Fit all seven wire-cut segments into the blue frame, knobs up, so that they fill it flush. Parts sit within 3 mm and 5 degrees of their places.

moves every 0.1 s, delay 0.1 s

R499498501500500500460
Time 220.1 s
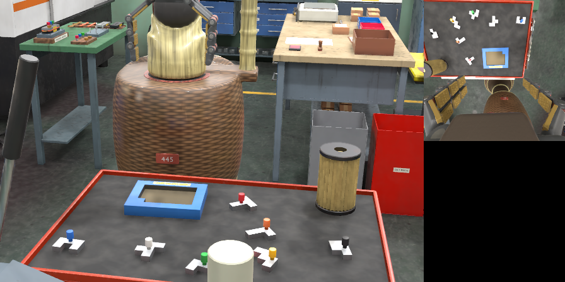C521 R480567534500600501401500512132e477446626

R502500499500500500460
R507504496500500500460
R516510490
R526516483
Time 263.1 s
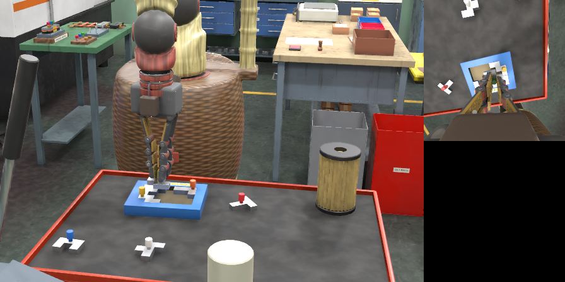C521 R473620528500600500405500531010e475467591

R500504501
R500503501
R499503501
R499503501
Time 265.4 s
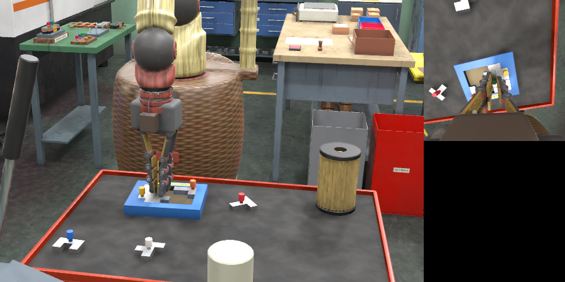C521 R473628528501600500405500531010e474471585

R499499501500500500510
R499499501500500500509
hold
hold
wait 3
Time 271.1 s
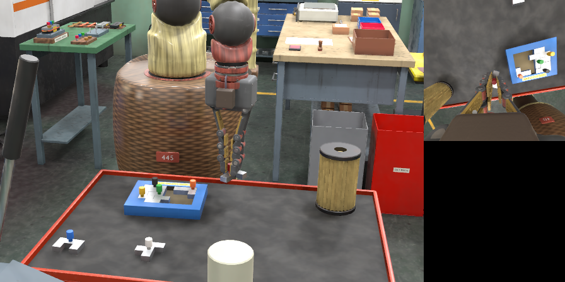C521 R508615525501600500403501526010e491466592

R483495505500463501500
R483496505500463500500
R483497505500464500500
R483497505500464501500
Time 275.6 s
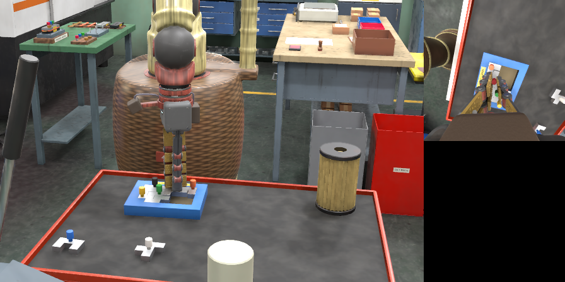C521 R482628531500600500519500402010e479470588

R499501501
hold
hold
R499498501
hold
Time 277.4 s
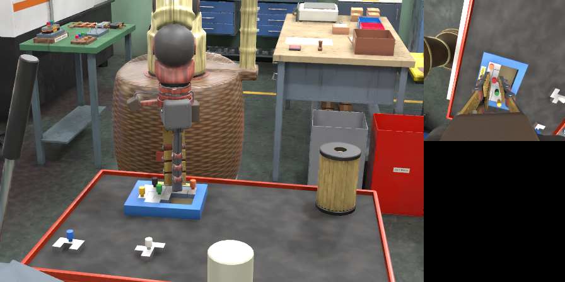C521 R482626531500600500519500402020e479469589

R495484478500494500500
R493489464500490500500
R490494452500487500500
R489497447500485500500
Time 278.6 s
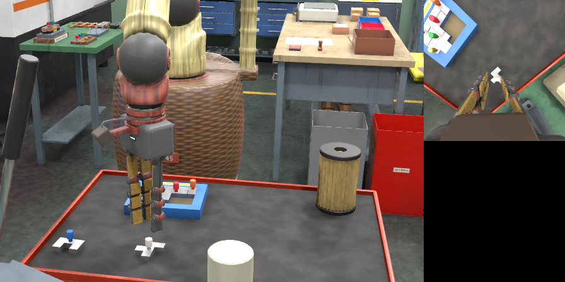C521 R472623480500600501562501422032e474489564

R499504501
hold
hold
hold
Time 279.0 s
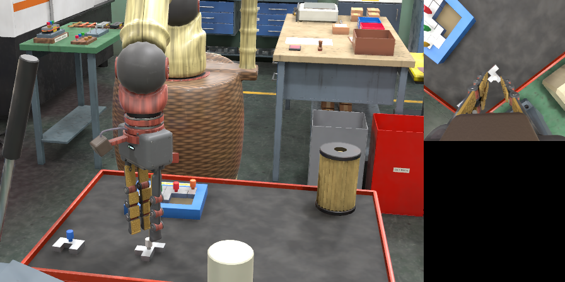C521 R472625479500600500563500423032e474491562

R500501501
R500505501500500500493
R500509501
R499511501
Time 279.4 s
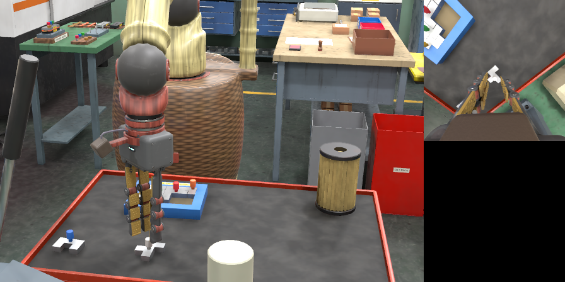C521 R472626479500600500563500423032e474491562

R499509501
R499505501
R499501501
hold
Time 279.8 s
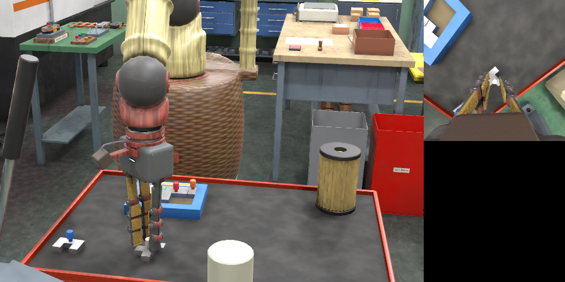C521 R472631479500600500563500423025e474494560

R499498502500500500475
hold
hold
hold
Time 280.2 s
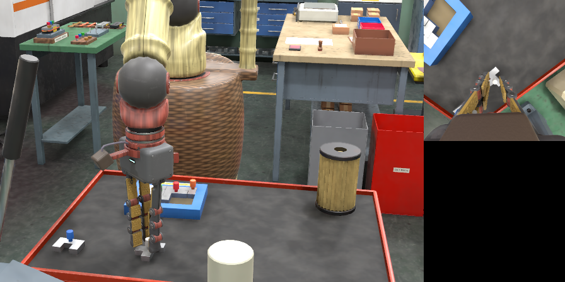C521 R472631479500600500563500423025e474494560

hold
hold
hold
hold
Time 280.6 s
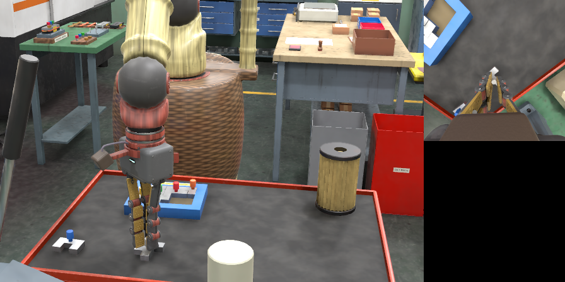C521 R472631479500600500563500423011e474494560

hold
hold
hold
hold
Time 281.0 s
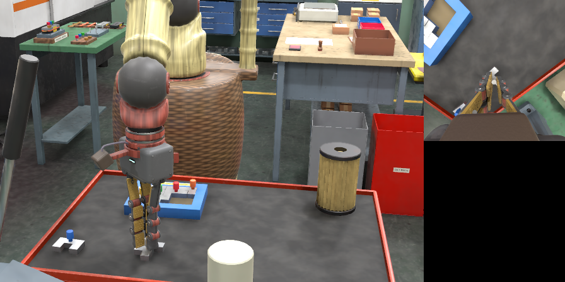C521 R472631479500600500563500423010e474494560

R500492501
R500484502500501500500
R500473504499507500500
R500468509500515500500
R501471514500523500500
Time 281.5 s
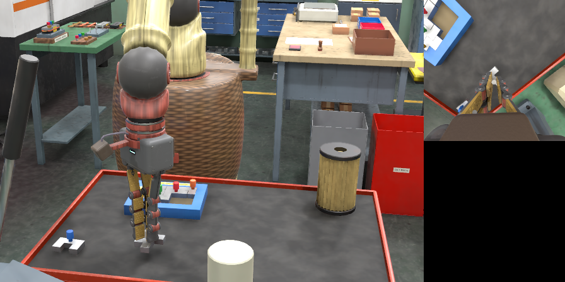C521 R472626479500600500560500420010e474490563

R502479517500530499500
R503486518501534499500
R503488517501535499500
R503491518501535500500
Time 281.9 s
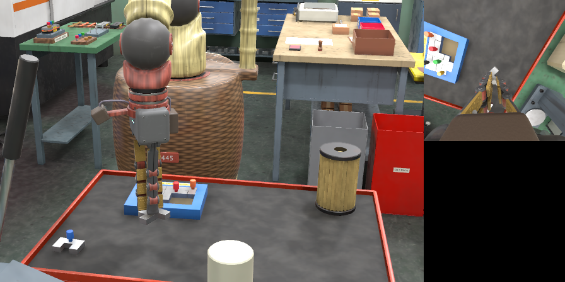C521 R473617486500600500522499402010e475482569

R503492519500535500500
R502494520500535500500
R502495519500535499500
R502496518501535499500
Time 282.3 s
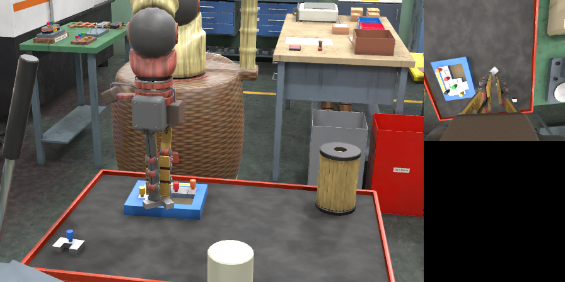C521 R475614493500600500470499405010e476477575

R503497519501536500500
R503498519500536500500
R503498519500535500500
R502497519500535499500
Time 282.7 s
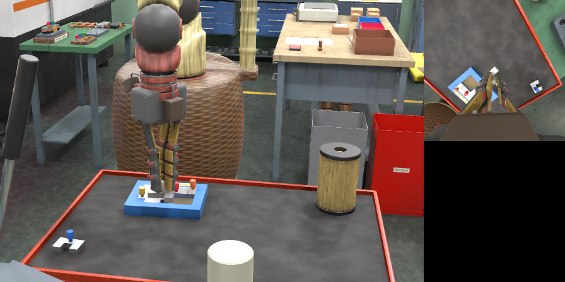C521 R476614501500600500426500433010e477473580

R502498519500535499500
R502499519501535499500
R503499518501535500500
R503499518500535500500
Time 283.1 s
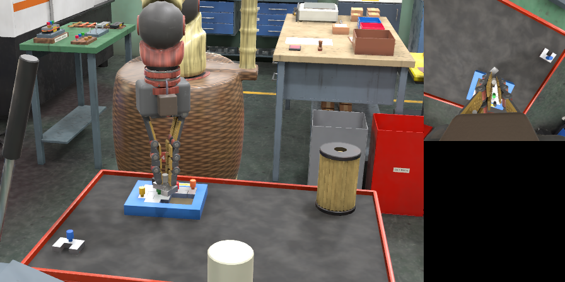C521 R478614509500600500402500479010e477470584

R503500519500535500500
R503500519500535499500
R502501518500534499500
R502502516500531500500
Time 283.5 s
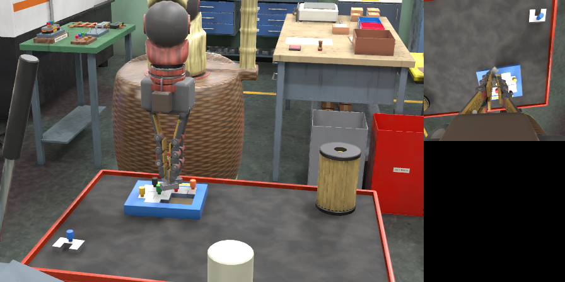C521 R479614516500600500405500531010e478468588

R502503514500527500500
R501504512500521500500
R501506509500516499500
R500507506500510499500
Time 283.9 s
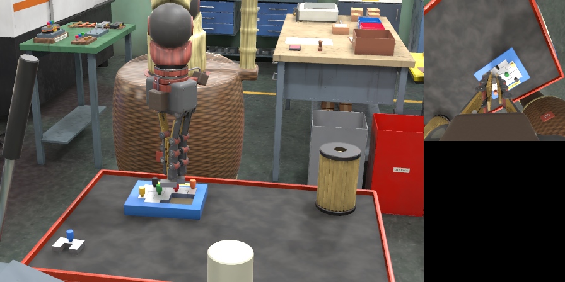C521 R480616522500600500423500564010e478467590

R499506504500505500500
R499503502
hold
hold
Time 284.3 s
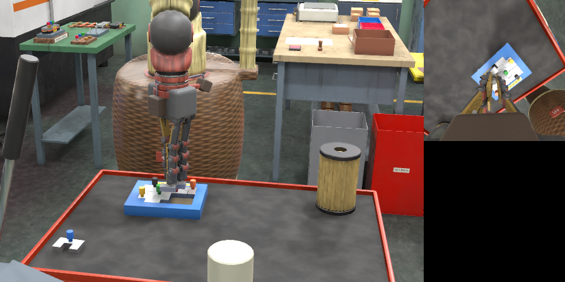C521 R481620523500600500432500573010e479468589

hold
hold
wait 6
R500500501
R500502501
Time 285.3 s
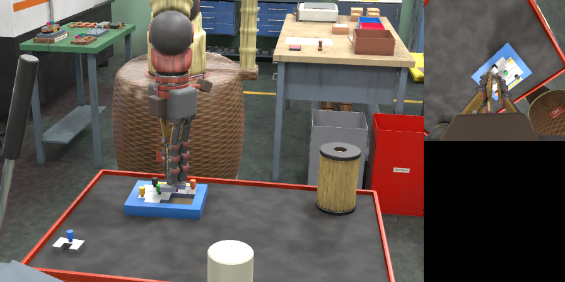C521 R481620523500600500432500573010e479468589

R499503501
R499503501
R499503501
R499503501
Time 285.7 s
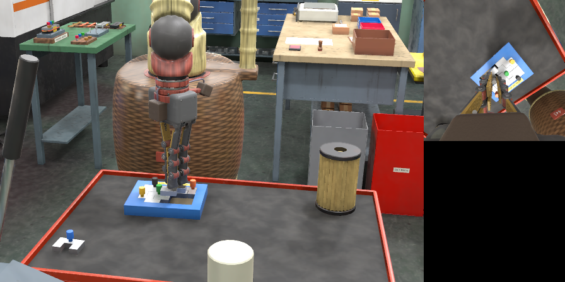C521 R481622523500600500432500573010e479469588

R499503501
R499503501
R500503501
R500503501
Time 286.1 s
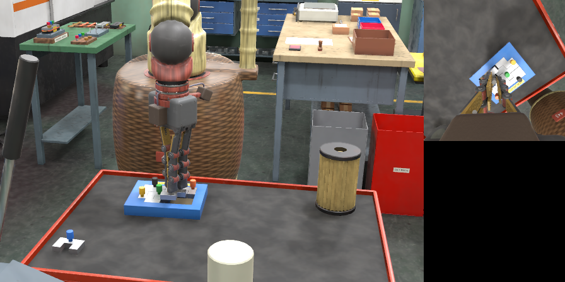C521 R481624523500600500432500573010e479470587

R499503501
R499502501
R499502501
R499502501
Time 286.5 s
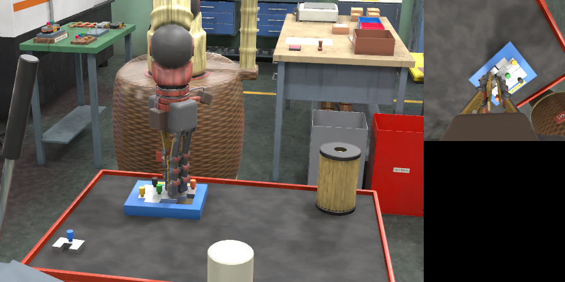C521 R481626523500600500432500573010e479472585

R498501501
R498500501
R498500501
R498500501
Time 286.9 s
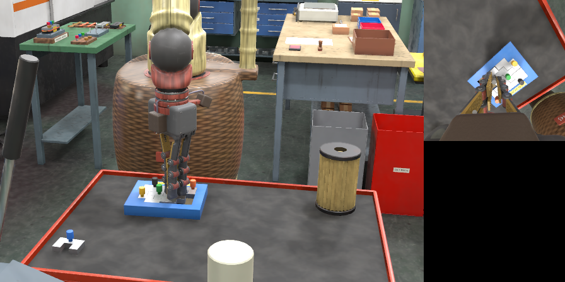C521 R480628523500600500432500573010e479473585

R499500501
R499500501
hold
hold
R499500501500501500510
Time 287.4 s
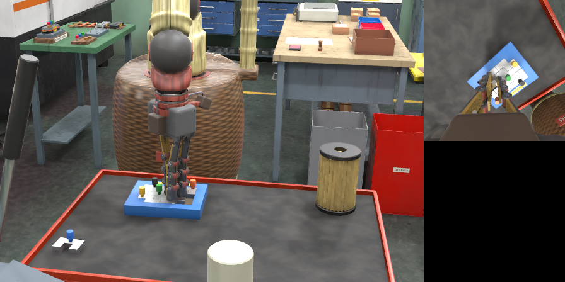C521 R480628523500600500432500573010e479473584

hold
hold
hold
hold
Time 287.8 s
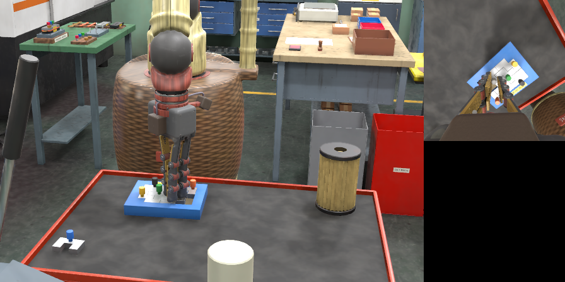C521 R480629523500600500432500574017e479473584

hold
R500495502
R500488502
R497482499500498500512
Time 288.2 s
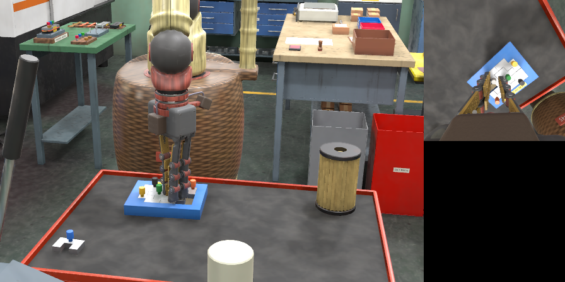C521 R480628523500600500433500574020e479473584

R493480495500495500500
R485483489500488500500
R473488479500478500500
R463492471500471500500
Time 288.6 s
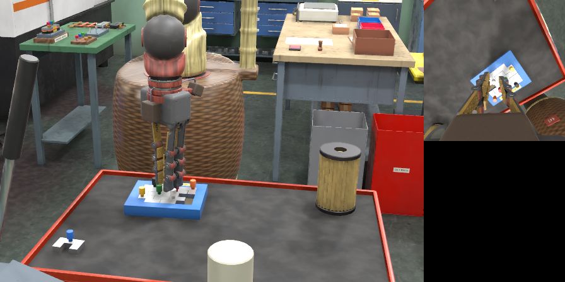C521 R476621520500600500423500564027e477470587

R457495465500466500500
R455498464500464500500
R455498464499463501500
R456499465499463501500
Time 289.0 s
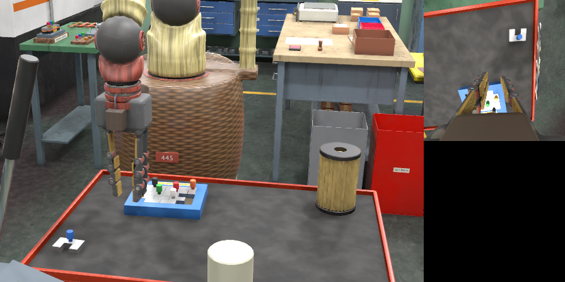C521 R458620504501600501402501519032e468475579

R457500466499464501500
R461503469499468501500
R468506475499474501500
R478509483499482501500
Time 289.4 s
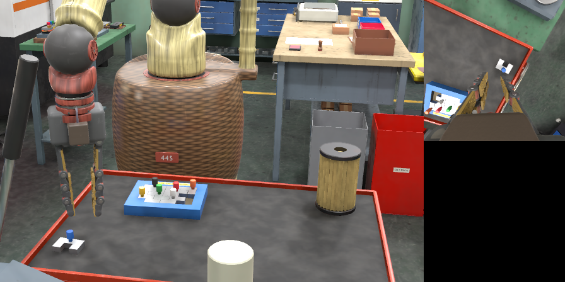C521 R441621489501600501405501469032e459484570

R489510492499490501500
R497507498499496501500
hold
R501499501
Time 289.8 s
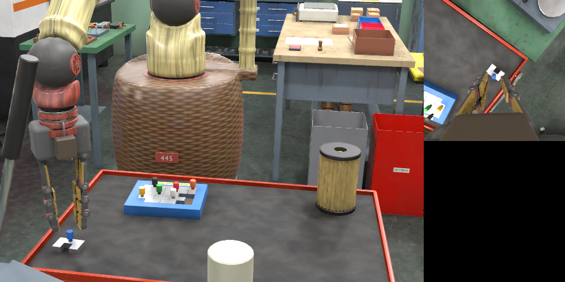C521 R436625485500600500410500457032e456490566

hold
hold
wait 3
R501498501
hold
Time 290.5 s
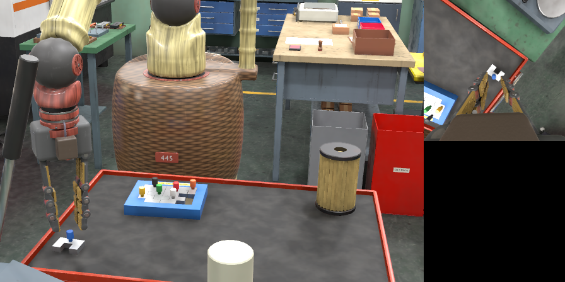C521 R436625485500600500410500457032e456490566

R500498501
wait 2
R501501501
R502504500500500500493
R502509500
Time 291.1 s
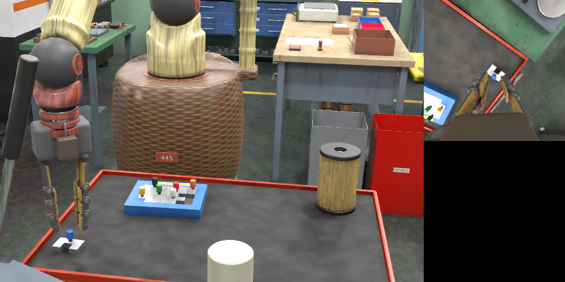C521 R436625485500600500410500457032e456490566

R501511500
R500510501
R500505501
R500501501
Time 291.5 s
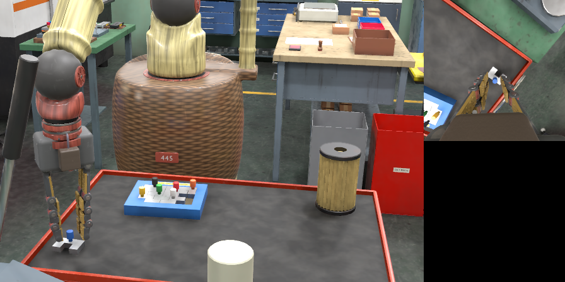C521 R437630485500600500410500457028e456493564

hold
R500498501500500500475
hold
hold
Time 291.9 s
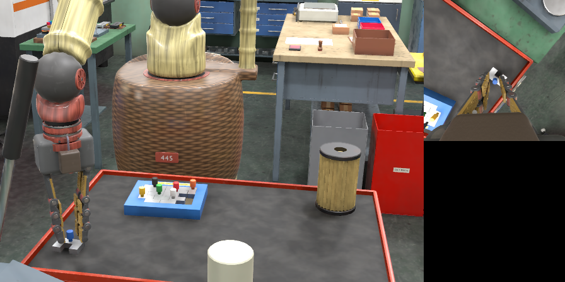C521 R437631485500600500410500457022e456493564

hold
hold
hold
hold
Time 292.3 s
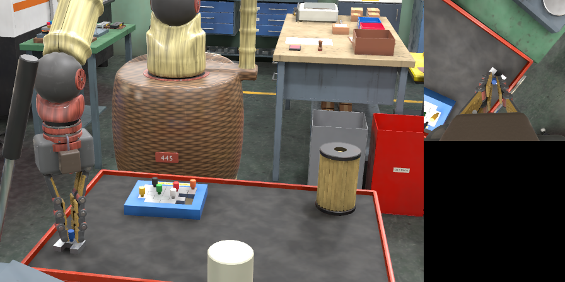C521 R437631485500600500410500457011e456493564

hold
R500492501
R500483502
R504470505499504500500
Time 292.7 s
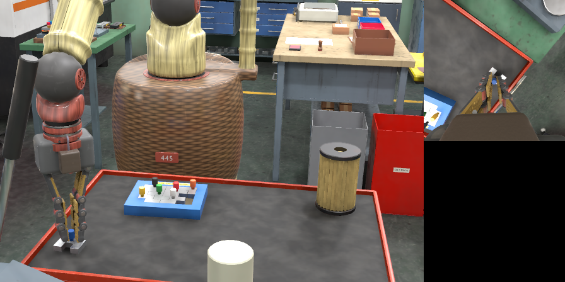C521 R437630485500600500410500457010e456493564

R511462510500509500500
R524464518500518500500
R535472525501527499500
R542484530501533499500
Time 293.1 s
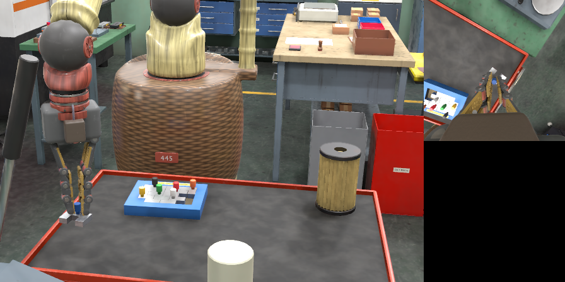C521 R442617489500600499405499470010e460483571

R544491532501536499500
R545497533500536499500
R545498533500536499500
R545499533501536499500
